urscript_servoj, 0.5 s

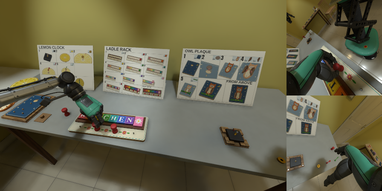R joints 115 90 -86 126 -114 100 -106, 422 -412 270, -1 0 -100, 69 -72 -1, 96, tips 15 -12 123, 21 106 124, 4 106 125, -13 107 122, -28 104 102. L joints 80 71 -83 91 120 -80 -97, 439 315 57, 4 1 -100, 33 94 2, 17, tips 15 -31 124, 23 -67 125, 5 -60 123, -10 -42 56, -22 -42 51. Torso joints 234. Base. Head 11 32. Camera 149 18 495, 76 17 -63, 20 -98 -3
servoj([2.0068, 1.5777, -1.4932, 2.1978, -1.9924, 1.7515, -1.8448]) # right
rq_move(0) # right
set_thumb([0.015, -0.012, 0.123]) # right
set_index([0.021, 0.106, 0.124]) # right
set_middle([0.004, 0.106, 0.125]) # right
set_ring([-0.013, 0.107, 0.122]) # right
set_little([-0.028, 0.104, 0.102]) # right
servoj([1.3896, 1.2430, -1.4487, 1.5856, 2.1008, -1.3945, -1.6951]) # left
rq_move(210) # left
set_thumb([0.015, -0.031, 0.124]) # left
set_index([0.023, -0.067, 0.125]) # left
set_middle([0.005, -0.060, 0.123]) # left
set_ring([-0.010, -0.042, 0.056]) # left
set_little([-0.022, -0.042, 0.051]) # left
set_torso([0.234])
set_base([0.000, 0.000, 0.0000])
set_head([0.1992, 0.5507])

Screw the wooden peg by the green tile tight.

servoj([2.0069, 1.5782, -1.4931, 2.1966, -1.9918, 1.7506, -1.8460]) # right
servoj([1.3151, 1.4361, -1.4244, 1.8019, 2.0452, -1.0069, -1.2033]) # left
rq_move(191) # left
set_thumb([0.015, -0.029, 0.124]) # left
set_index([0.023, -0.070, 0.125]) # left
set_middle([0.005, -0.065, 0.123]) # left
set_ring([-0.010, -0.041, 0.056]) # left
set_little([-0.021, -0.041, 0.051]) # left
set_base([0.000, 0.000, -0.0001])
set_head([0.2008, 0.5491])
